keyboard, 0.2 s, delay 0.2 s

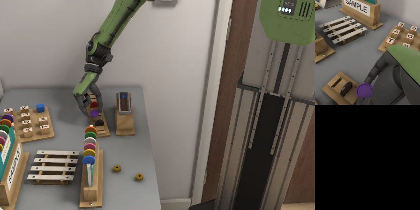R -190 737 1080, 37 87 -32, -81 14 -56, 16, tips 15 24 124, 15 67 125, 7 45 65, -10 42 58. Base. Camera 787, 3 54 84, 100 -5 0

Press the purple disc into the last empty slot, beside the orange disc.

> a6 f2 w2 i7 j4 x15
